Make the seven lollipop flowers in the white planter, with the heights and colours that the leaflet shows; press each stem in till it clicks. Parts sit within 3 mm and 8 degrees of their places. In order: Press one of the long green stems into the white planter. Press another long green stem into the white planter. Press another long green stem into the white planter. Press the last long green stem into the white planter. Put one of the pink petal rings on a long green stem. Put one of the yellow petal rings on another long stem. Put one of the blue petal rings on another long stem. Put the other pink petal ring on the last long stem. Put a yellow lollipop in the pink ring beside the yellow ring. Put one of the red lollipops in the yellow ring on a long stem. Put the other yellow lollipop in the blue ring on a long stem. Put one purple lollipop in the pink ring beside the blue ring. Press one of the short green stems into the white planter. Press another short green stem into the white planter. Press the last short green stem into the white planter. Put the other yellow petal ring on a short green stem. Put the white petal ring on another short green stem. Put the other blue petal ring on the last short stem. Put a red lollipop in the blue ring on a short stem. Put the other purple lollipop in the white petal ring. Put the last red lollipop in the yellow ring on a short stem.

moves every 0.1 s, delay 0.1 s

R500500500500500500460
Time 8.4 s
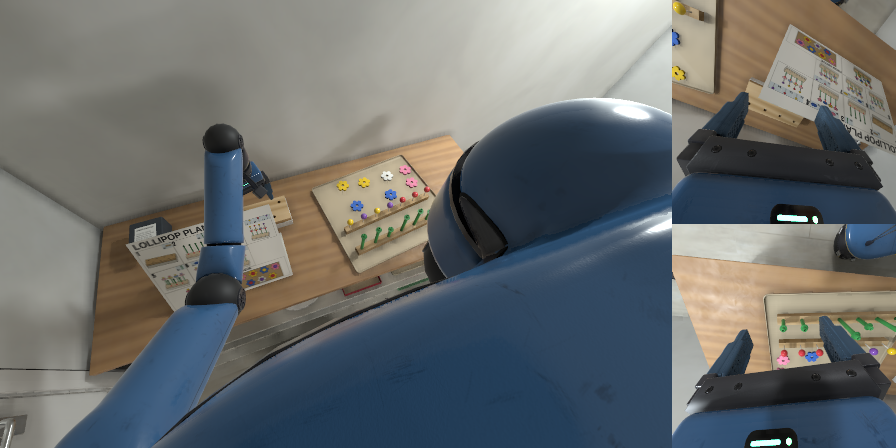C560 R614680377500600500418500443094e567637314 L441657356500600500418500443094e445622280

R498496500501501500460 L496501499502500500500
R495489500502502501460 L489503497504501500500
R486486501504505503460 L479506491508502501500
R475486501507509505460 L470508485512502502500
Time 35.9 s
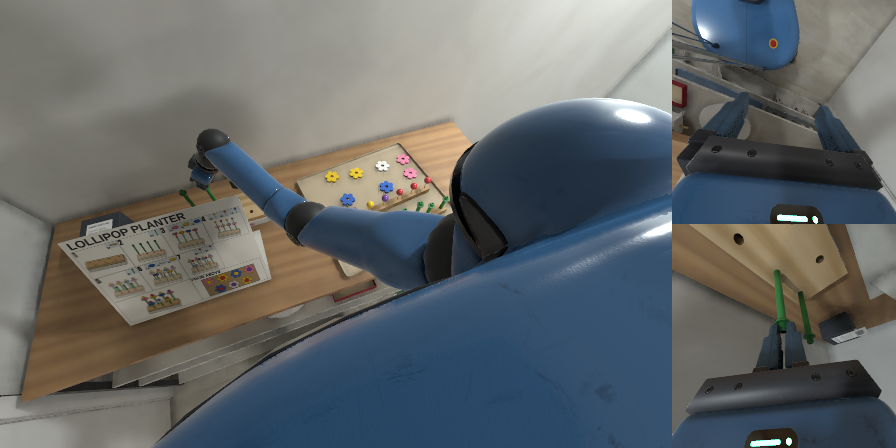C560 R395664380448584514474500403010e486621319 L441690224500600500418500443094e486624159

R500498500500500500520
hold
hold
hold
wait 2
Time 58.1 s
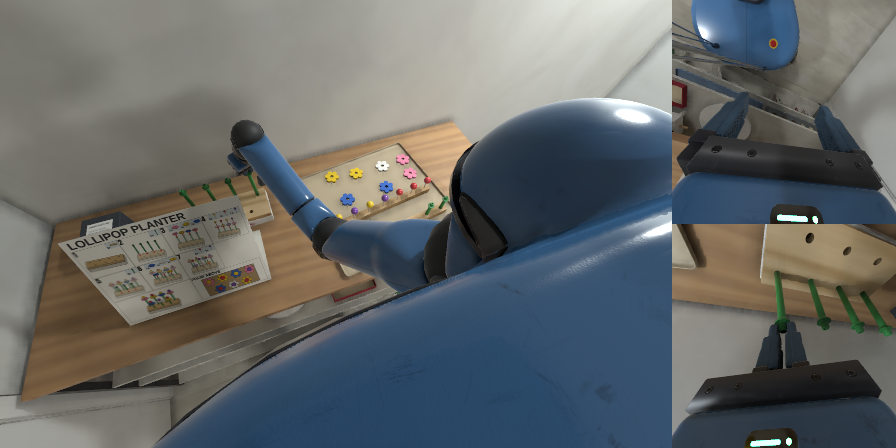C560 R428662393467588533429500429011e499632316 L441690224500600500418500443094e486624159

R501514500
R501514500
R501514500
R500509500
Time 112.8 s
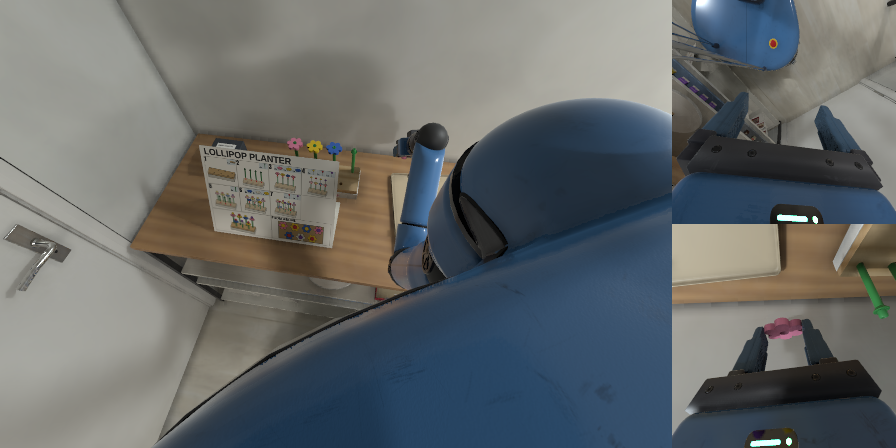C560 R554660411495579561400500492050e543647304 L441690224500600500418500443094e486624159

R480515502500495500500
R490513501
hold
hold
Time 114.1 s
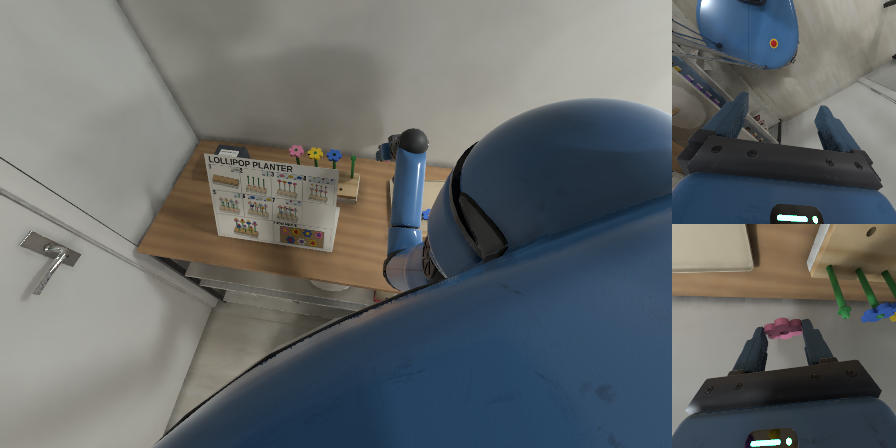C560 R544666413491579560401500484050e540647303 L441690224500600500418500443094e486624159

L500499500
hold
hold
hold
R498493500500499500500
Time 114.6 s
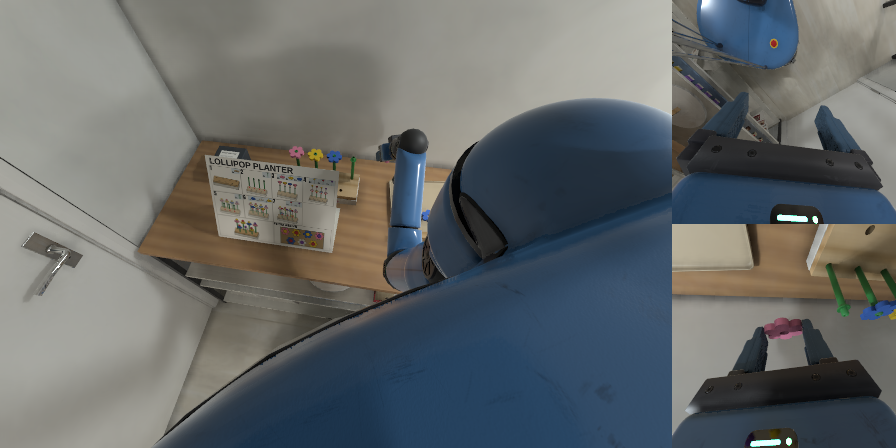C560 R544666413491579560401500484050e540647303 L441690224500600500418500443094e486624158

R494487500
R485483503500497500500
R475482505500494500500
R463485507500492500500
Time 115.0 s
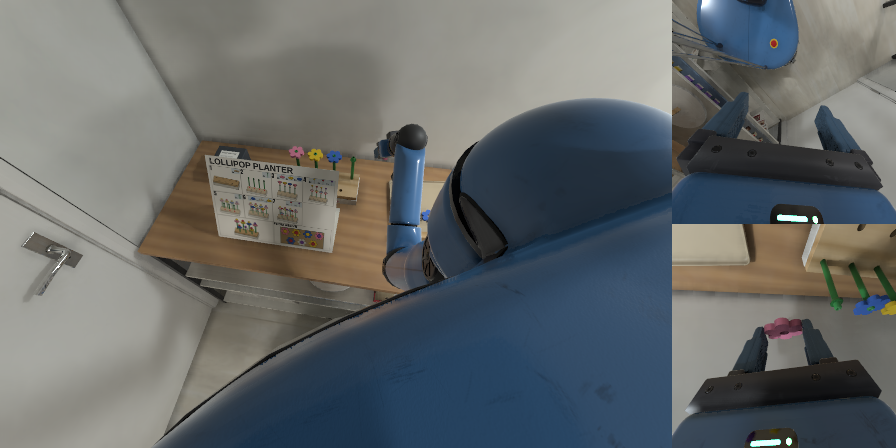C560 R539661414488579560402500481050e539646306 L441690224500600500418500443094e485624159

R456492508500491500500
R458500508500491501500
R466508506500492501500
R478512504500495500500
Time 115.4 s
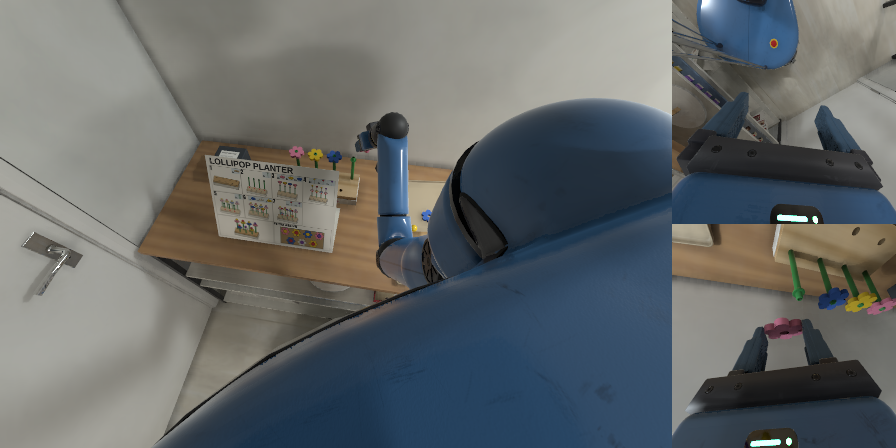C560 R523658416482580558405500469050e536645310 L441690224500600500418500443094e486624158

R489514501500497500500
R496512500
R499508500
R500506500
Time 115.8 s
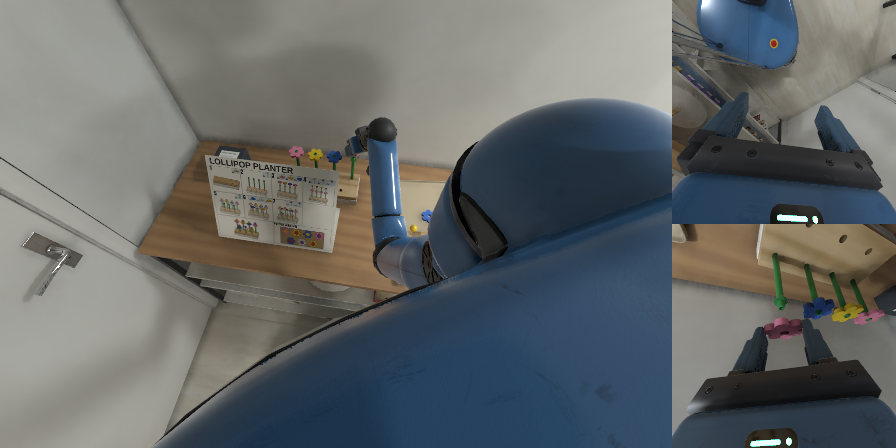C560 R517664418478579557407500464050e535645309 L441690224500600500418500443094e486624159

R500505499
hold
hold
R500500500
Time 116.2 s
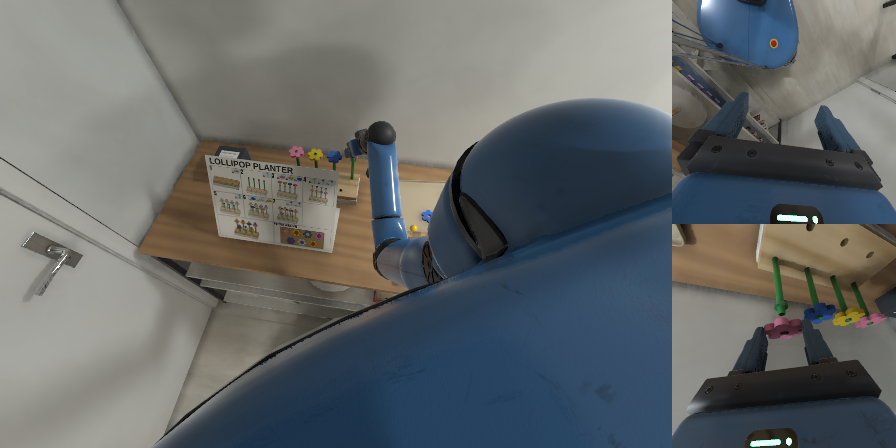C560 R517666417478579557407500464050e535645309 L441690224500600500418500443094e486624159

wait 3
R501506500
R501513500
R500513499
R500508499
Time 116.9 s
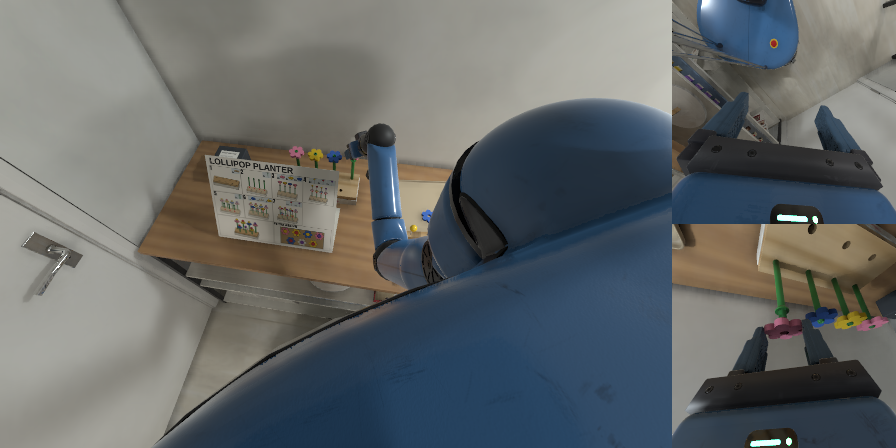C560 R517670417478580557407500464050e535645307 L441690224500600500418500443094e486624159

R500506500
R500507500
R500508499
R500508499
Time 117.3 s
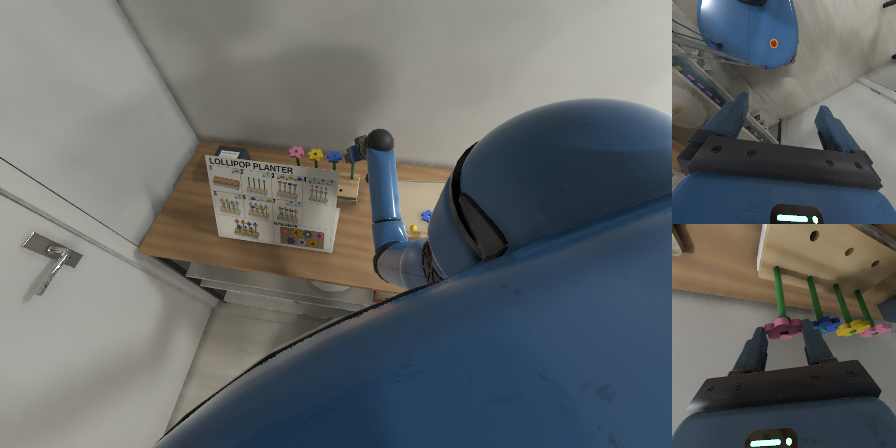C560 R517673417478580557407500464050e535646306 L441690224500600500418500443094e486624159

R500505500
hold
hold
hold
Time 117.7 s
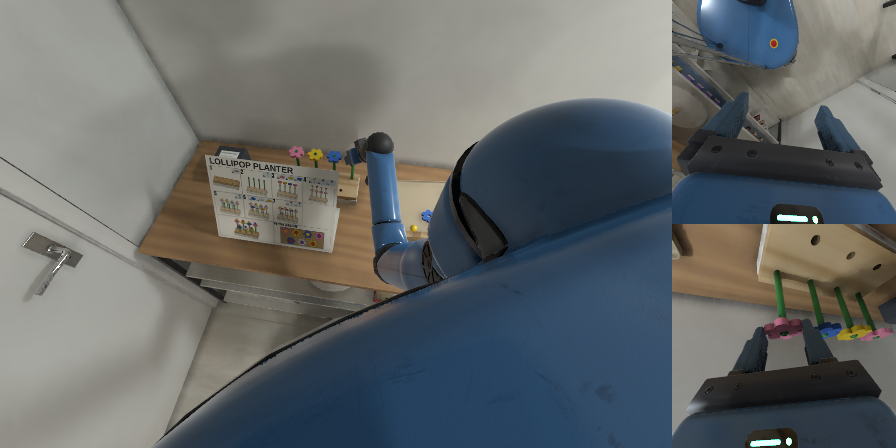C560 R517674417478579557407500464050e535646306 L441690224500600500418500443094e486624159

R501502500500500500513
hold
hold
hold
hold
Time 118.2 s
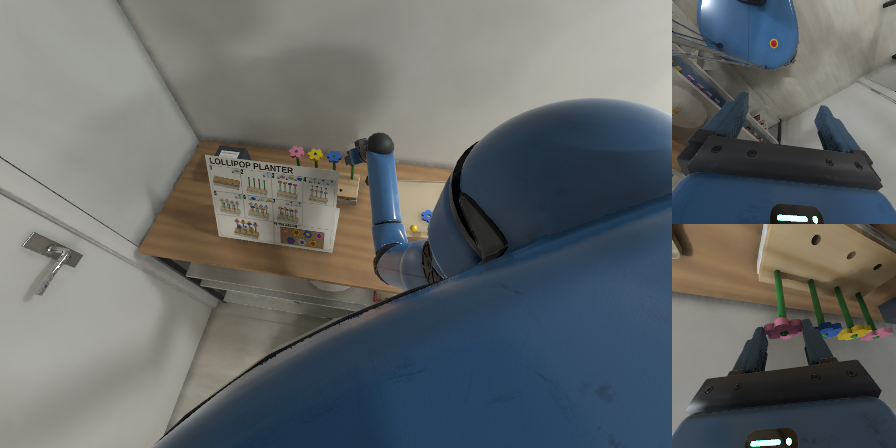C560 R517674417478579557407500464053e535646306 L441690224500600500418500443094e486624159

R500500500
R500496500
R500491499
R503484496499502500500
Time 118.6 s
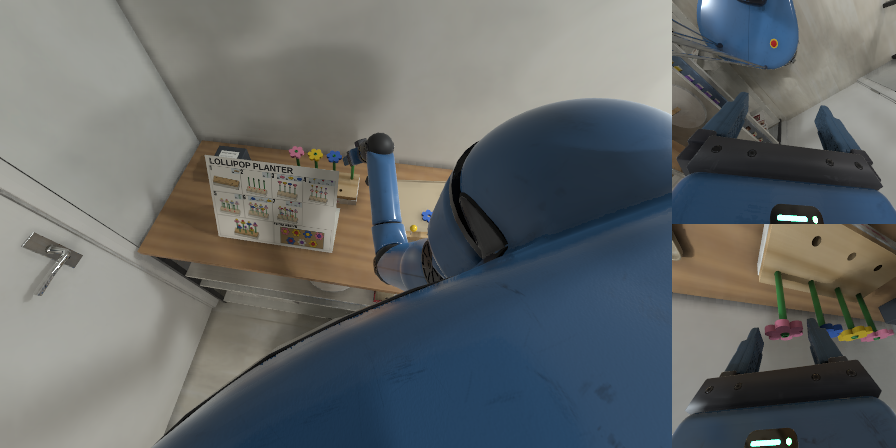C560 R517674417478579557407500464063e535646306 L441690224500600500418500443094e486624158

R508478492499505500500
R517479483498511499500
R528485471495517498500
R535493463494521499500
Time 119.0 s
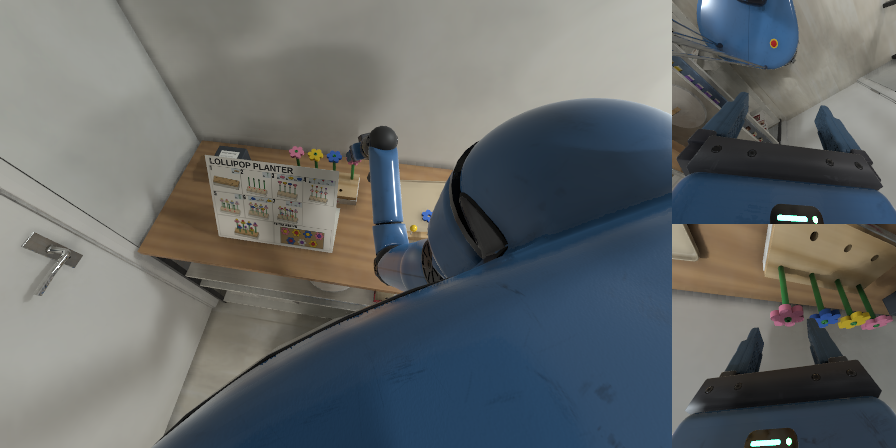C560 R522666411486581557403500476063e535647302 L441690224500600500418500443094e486624158

R539502459493524500500
R541509457493525500500
R541512456493525500500
R540514456493526501500
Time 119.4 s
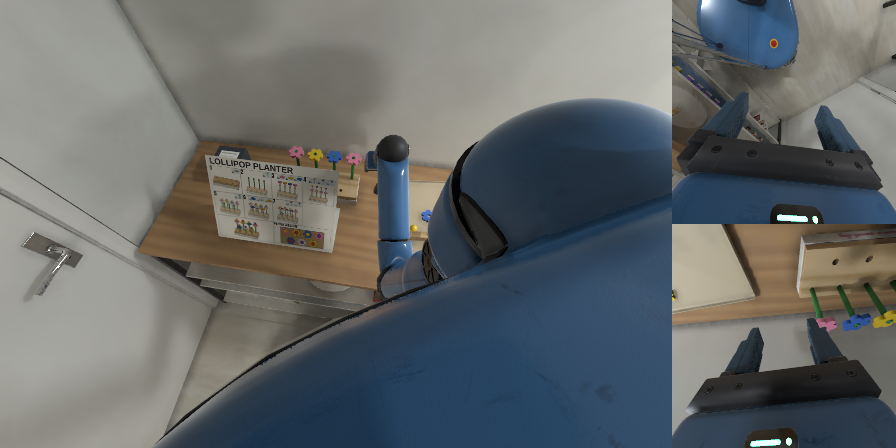C560 R537666396503586552400499507063e537650293 L441690224500600500418500443094e486624159

R540515456493526501500
R540518455493525502500
R538521456493524503500
R534524460494522503500
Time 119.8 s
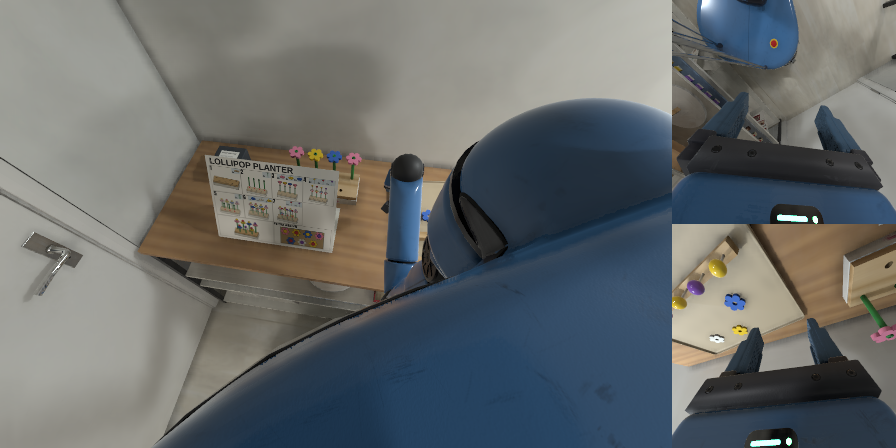C560 R557674374519591537412499547063e538652278 L441690224500600500418500443094e486624159

R529526466495519502500
R521526475497514501500
R512523486498508501500
R505517494
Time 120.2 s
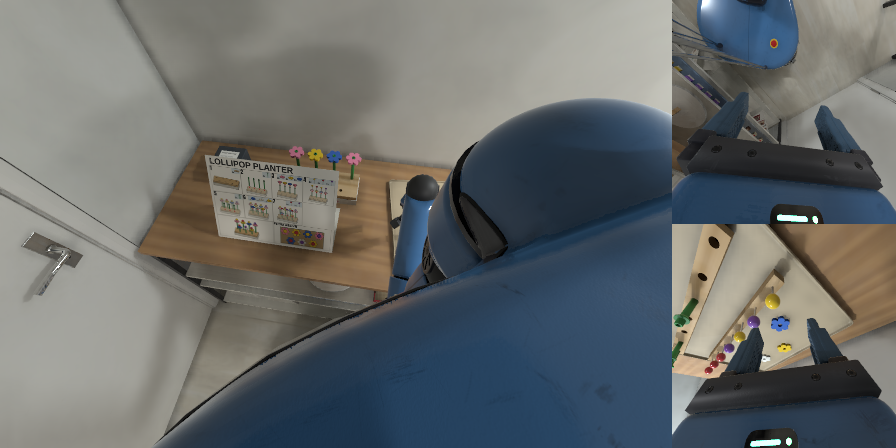C560 R567685361523594526426500568063e536652271 L441690224500600500418500443094e486624159

R502511498500501500500
R500506499
hold
hold
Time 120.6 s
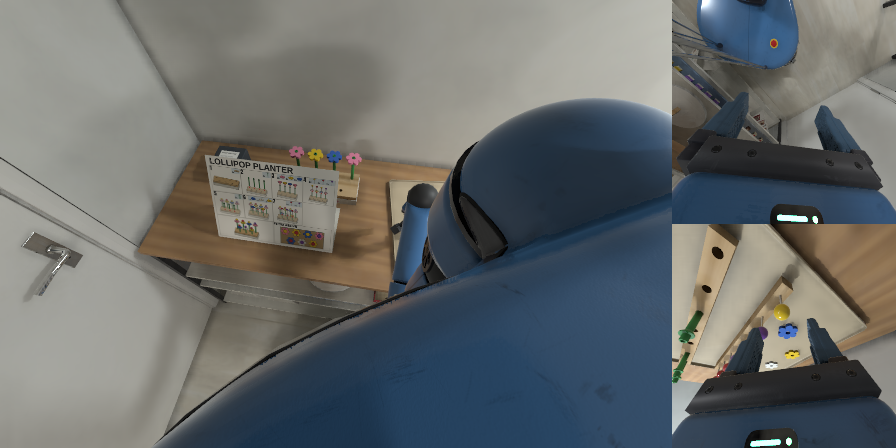C560 R568689360523594525428499569063e536652269 L441690224500600500418500443094e486624158

R500500500
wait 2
R499509500500500500478
R499518501
R500520500
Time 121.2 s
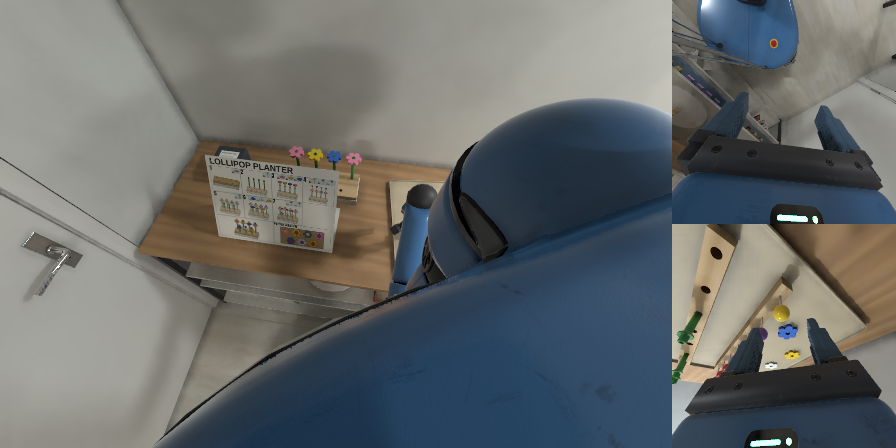C560 R568692360523594525428500569063e536652269 L441690224500600500418500443094e486624159

R500516500
R500511500
R500506500
R500503500
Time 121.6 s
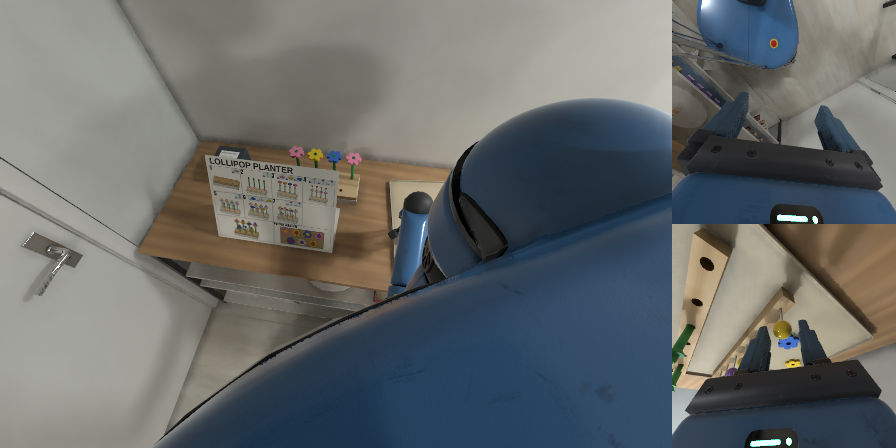C560 R568698360523594525428500569041e536651268 L441690224500600500418500443094e486624159

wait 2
R500499500500500500460
hold
R500500500
hold
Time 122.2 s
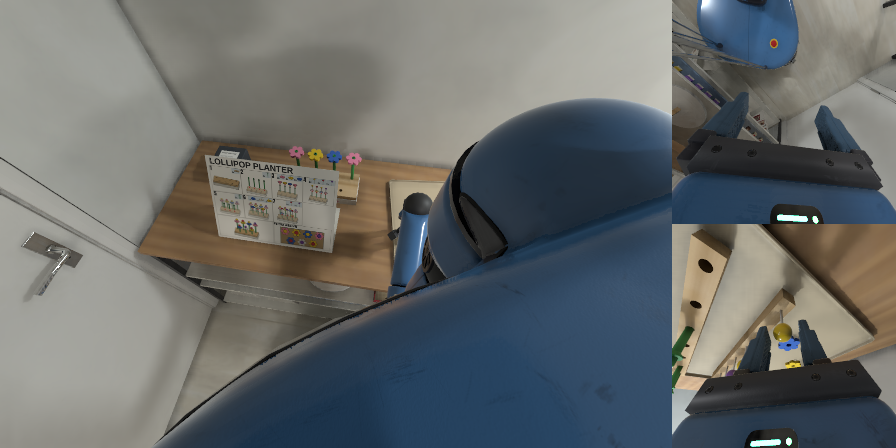C560 R568699360523594525428500569035e536652268 L441690224500600500418500443094e486624159

hold
hold
R500499500
R500494500
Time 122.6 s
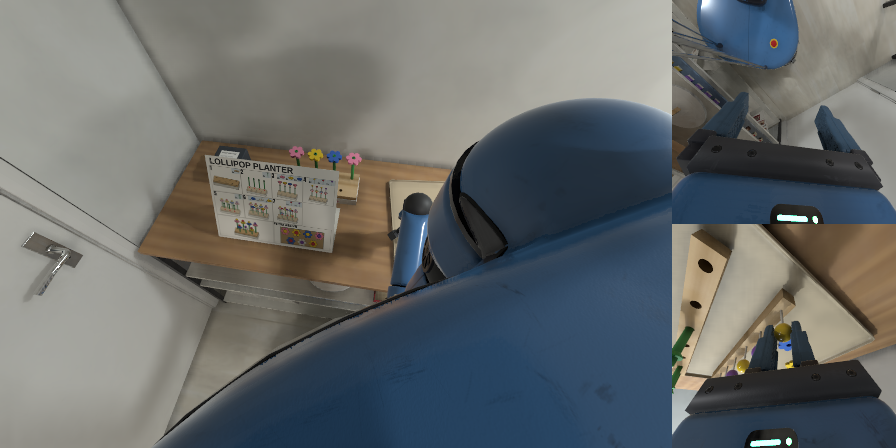C560 R568699360523594525428500569023e536652268 L441690224500600500418500443094e486624159

R500489500
R500483500
R499478501
R493475505499498500500
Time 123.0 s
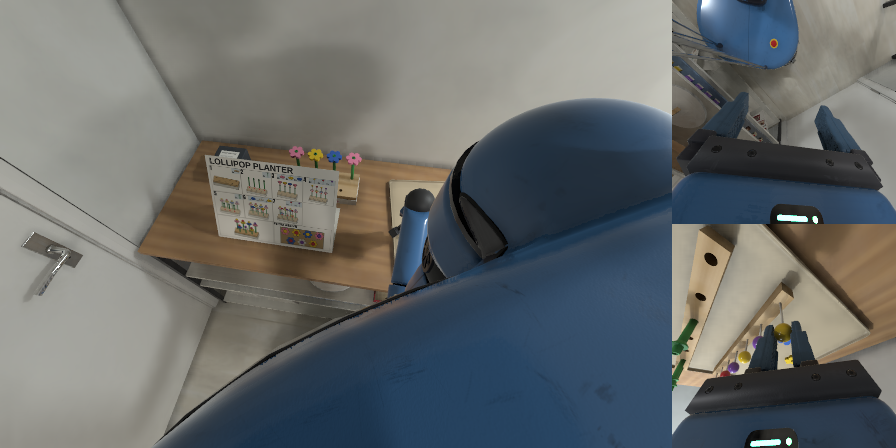C560 R568693360523594525428499569023e536652268 L441690224500600500418500443094e486624159

R485474510499495500500
R474471519500492500500
R463469527500489500500
R455469532500486500500
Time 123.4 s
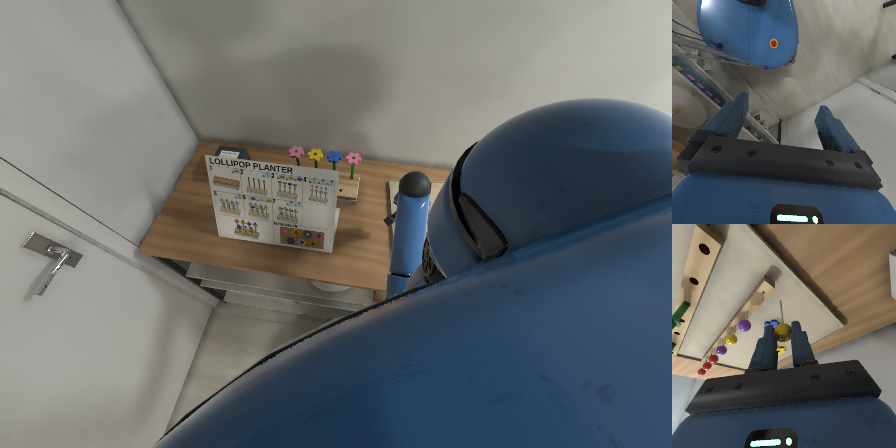C560 R557679368521594527420500560023e537652278 L441690224500600500418500443094e485624159

R451471535500485500500
R449472536500484501500
R448474536500483501500
R448476535500483501500
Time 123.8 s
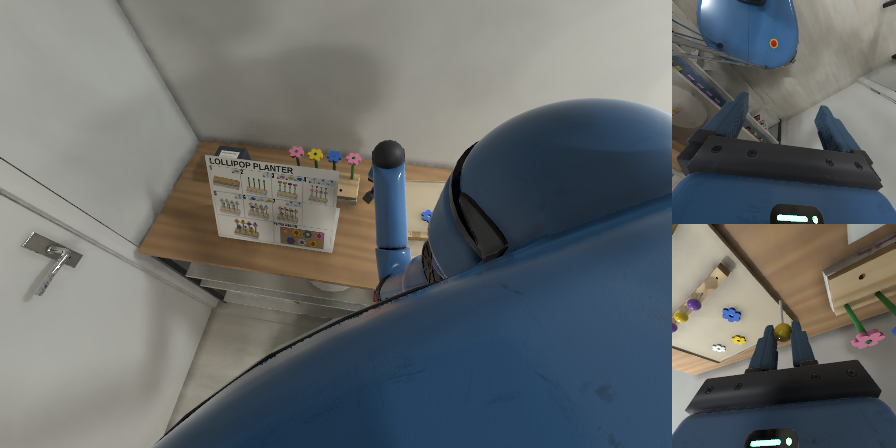C560 R535667383514594532408500539023e535649295 L441690224500600500418500443094e486624158

R447477535500482500500
R446479535500481500500
R445480535500481501500
R446478534500480501500
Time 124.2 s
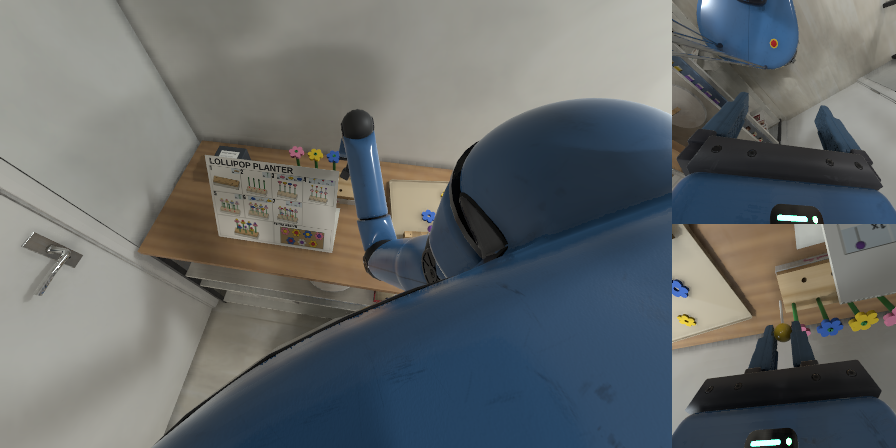C560 R514658397506594534401501516023e529645308 L441690224500600500418500443094e486624159

R446477534501480501500
R446478534501480501500
R446481534500481500500
R446487534500481500500
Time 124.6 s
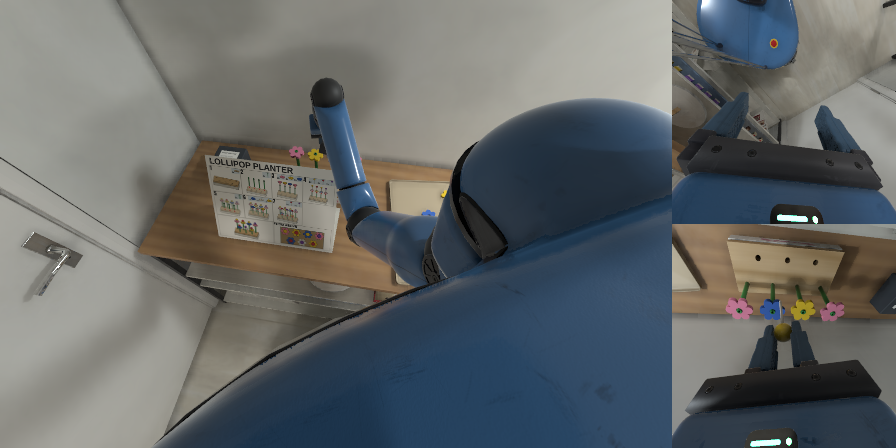C560 R488648414495594533401501483023e516631329 L441690224500600500418500443094e486624159

R447494533500481501500
R454502528501484501500
R464509522501488501500
R477514514501492501500
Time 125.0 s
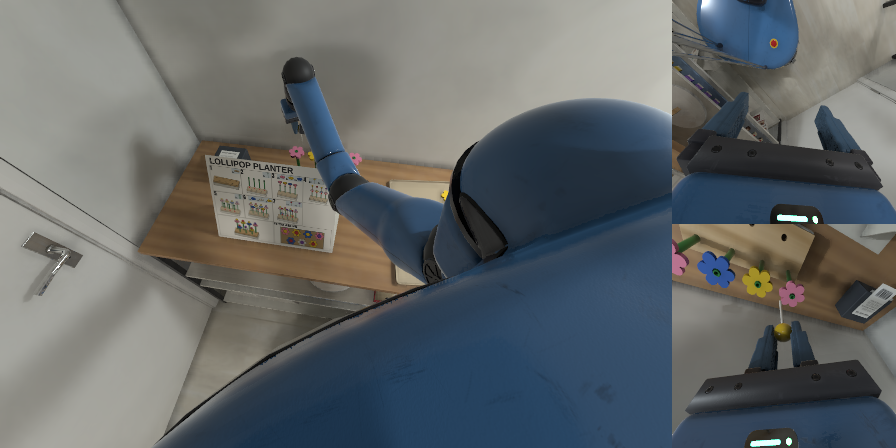C560 R467648426487594531408500460023e507617339 L441690224500600500418500443094e486624158

R489515508501495501500
R496513503
R500509501
R501507500
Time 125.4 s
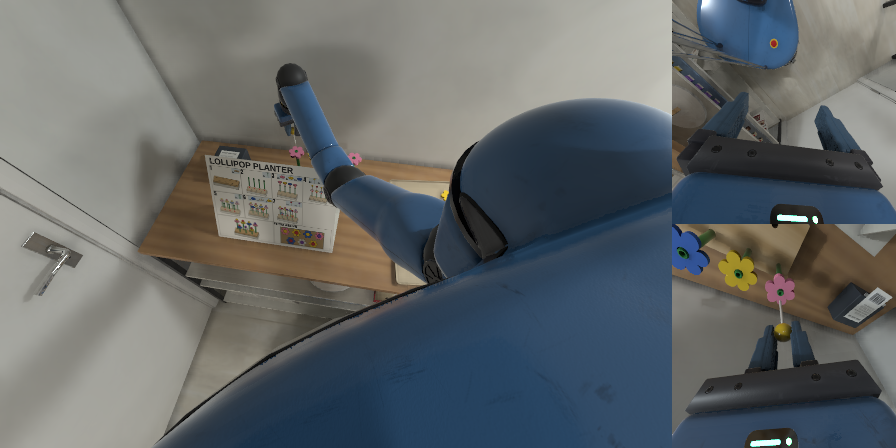C560 R464654428485594531410500456023e506616339 L441690224500600500418500443094e486624159

R501506500
hold
hold
R500500500
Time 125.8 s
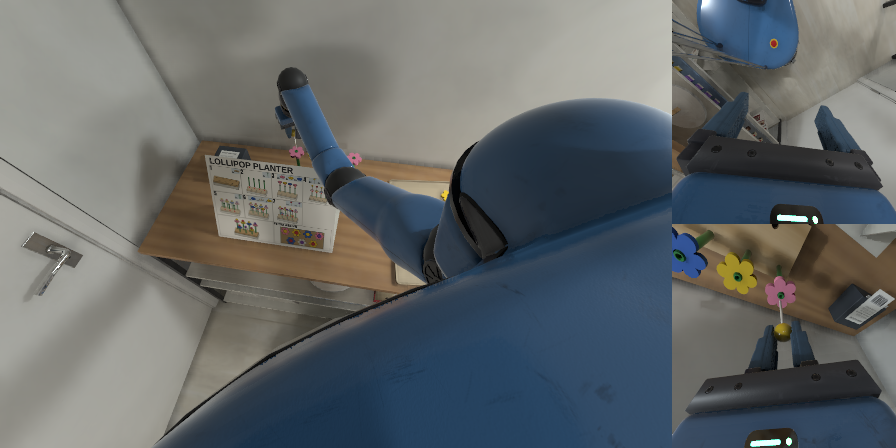C560 R464655428485594531410500456023e506616339 L441690224500600500418500443094e486624159

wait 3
R499503499
R499507499
R499509499
R500508499
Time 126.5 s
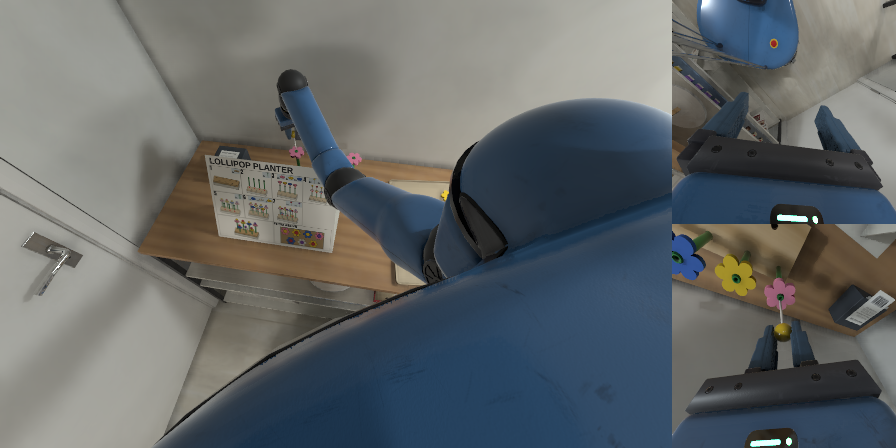C560 R464657428485594531410500456023e506617339 L441690224500600500418500443094e486624159

R500510499
R500513499499500500500
R501517499499500501500
R501520500
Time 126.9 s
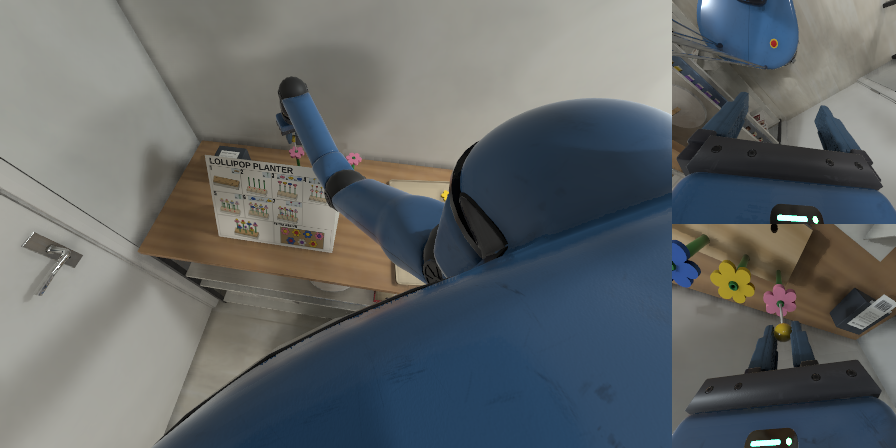C560 R464662428485594530410500456023e507618338 L441690224500600500418500443094e486624159

R501519500
R500515500
R500509500
R500505500
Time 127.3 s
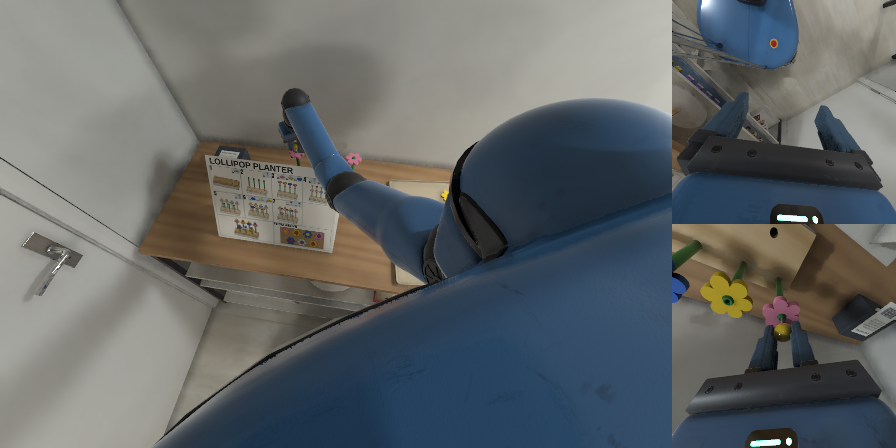C560 R464670428484594530410499456023e507619338 L441690224500600500418500443094e486624158

hold
hold
hold
R500501499499500500517
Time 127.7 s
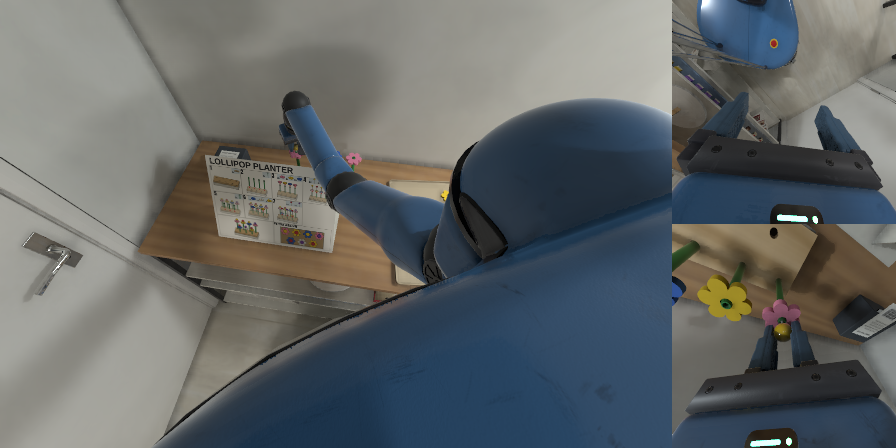C560 R464671428484594530410499456023e507619338 L441690224500600500418500443094e486624159

hold
hold
R500501500
hold
hold
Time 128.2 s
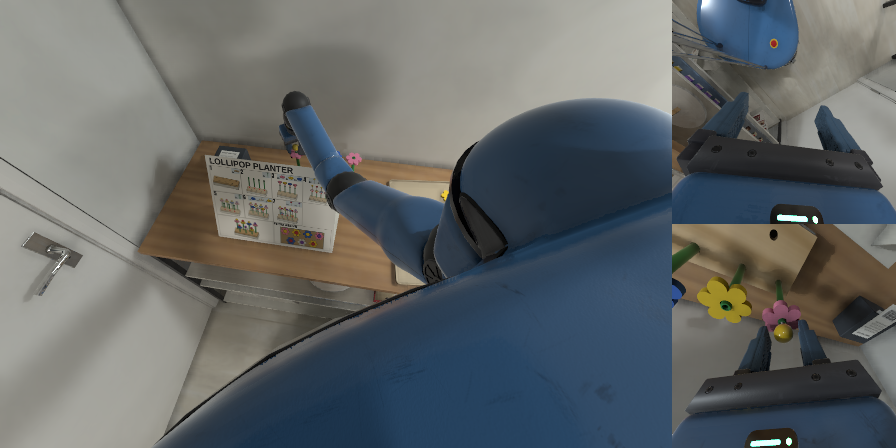C560 R464671428484594530410498456040e507619338 L441690224500600500418500443094e486624158

R501498500
R501494500
R500488500
R500484500
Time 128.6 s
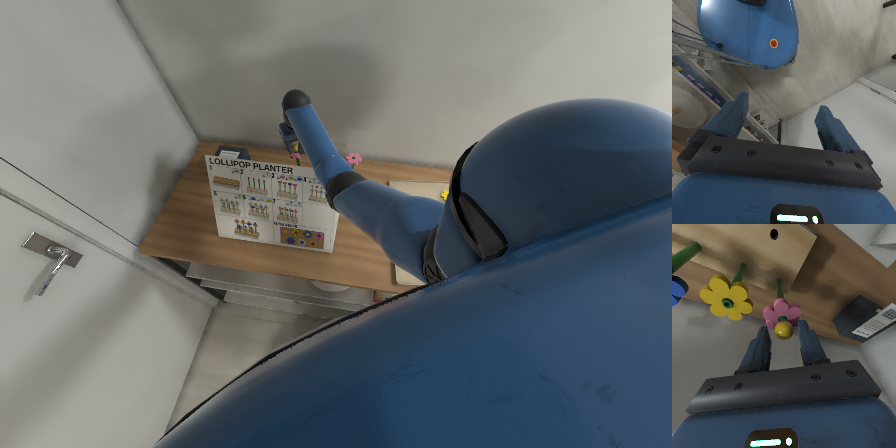C560 R464668428484594530410498456040e507618338 L441690224500600500418500443094e486624158

R501482499
R508479496500502500500
R518477493500504500500
R534481486501507500500
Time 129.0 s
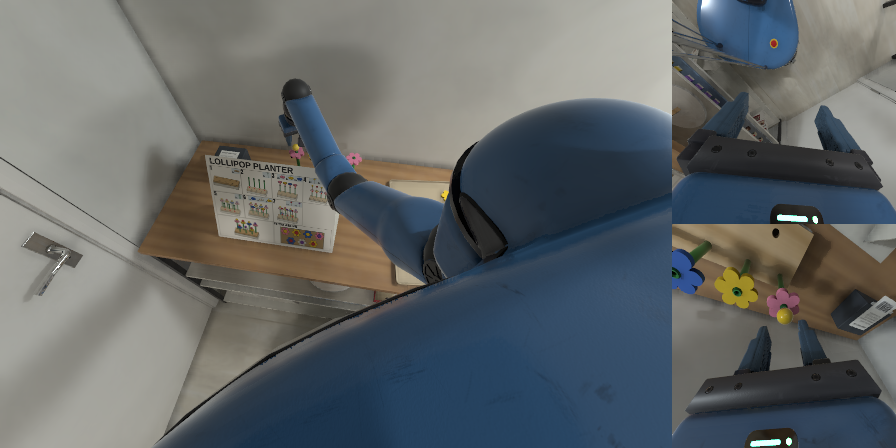C560 R468660426484594530409498458040e509620337 L441690224500600500418500443094e486624158

R549487480501510500500
R558494476500512500500
R563499474500514500500
R564504473501514500500
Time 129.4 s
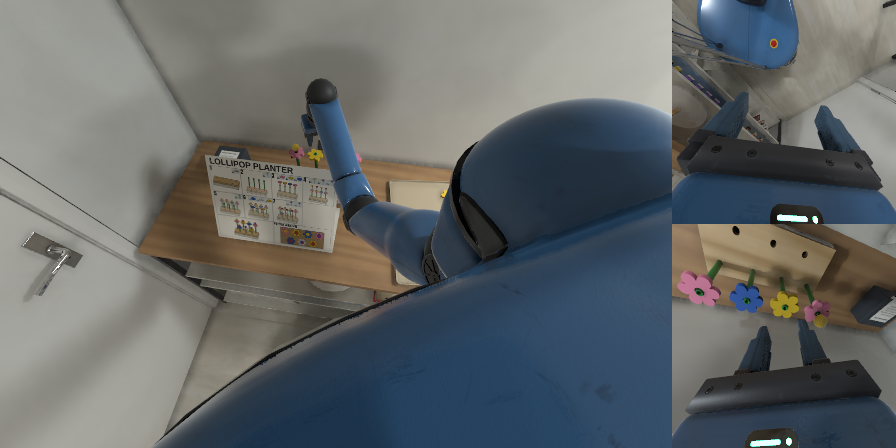C560 R491656416490593534403499475040e520633327 L441690224500600500418500443094e486624159

R564507473501514500500
R564509473500514499500
R564511473500514499500
R565512473501514499500
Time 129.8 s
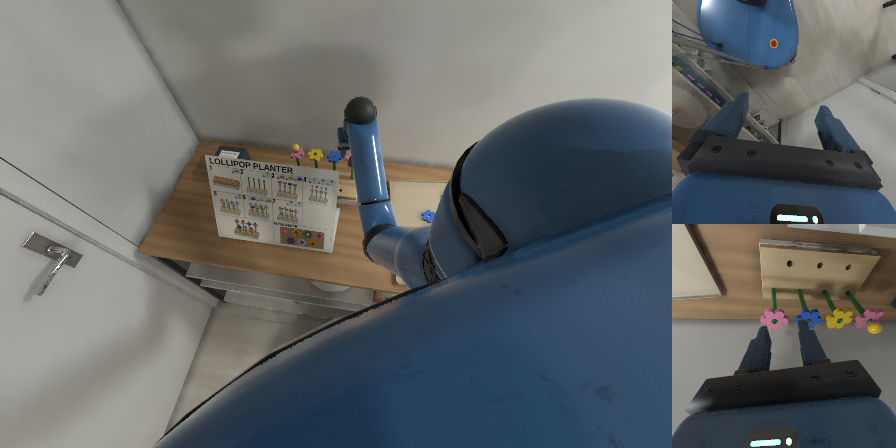C560 R519659404497593537400499495040e531643313 L441690224500600500418500443094e486624159

R565512473501514500500
R564512473501514500500
R564511473501514499500
R565510473500514499500
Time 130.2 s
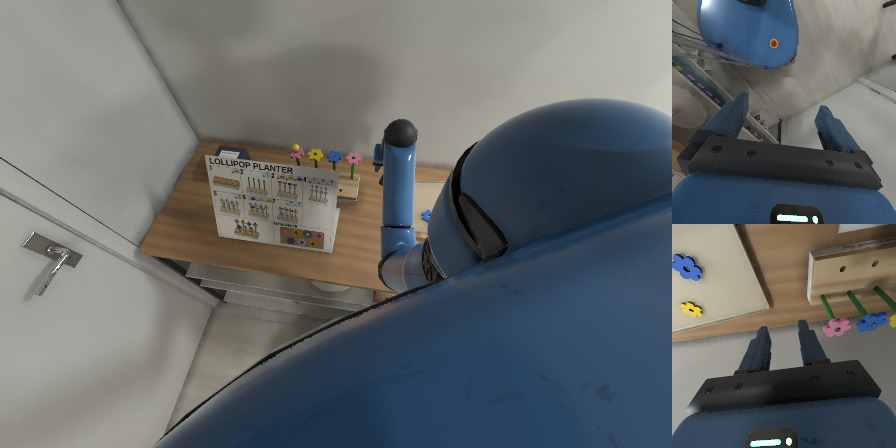C560 R547664392505592538401499516040e539648300 L441690224500600500418500443094e486624159

R565509473500515499500
R564509473501515499500
R564509472501514499500
R565510472501514498500
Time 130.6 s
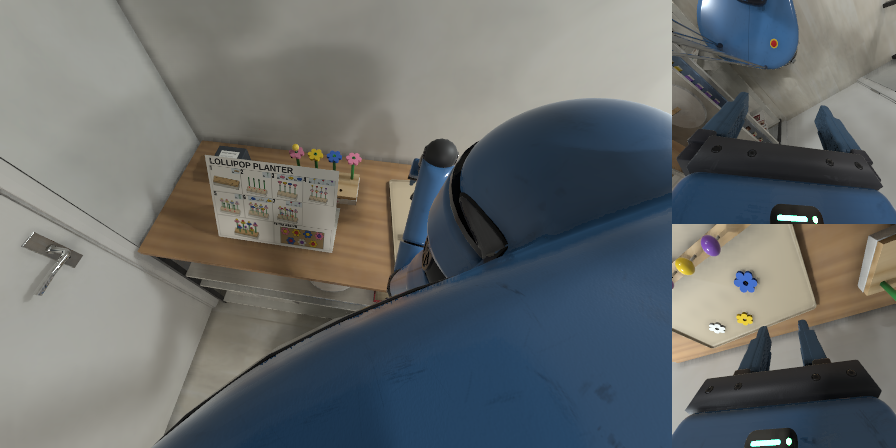C560 R575668380513592537407499537040e543650291 L441690224500600500418500443094e486624159

R565511473500514498500
R564513473500514499500
R564514473501513499500
R562517473501513499500
